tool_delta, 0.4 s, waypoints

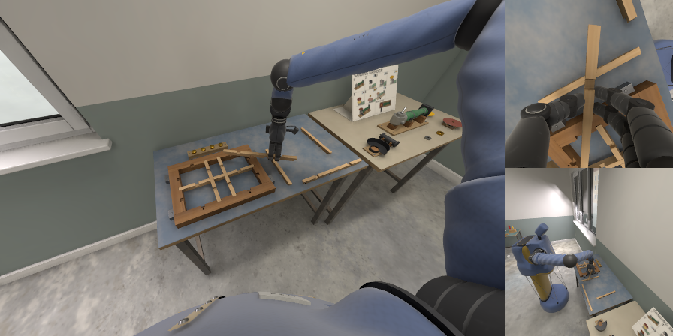R 104 553 591, -1 100 -3, -17 -3 -99, 9, tips 0 -16 175, 15 16 177, -15 15 178. Base. Head -5 47. Camera 644, 0 74 68, 100 0 0

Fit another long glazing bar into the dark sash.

R389602505499502446491t500527485i500478490m500477489
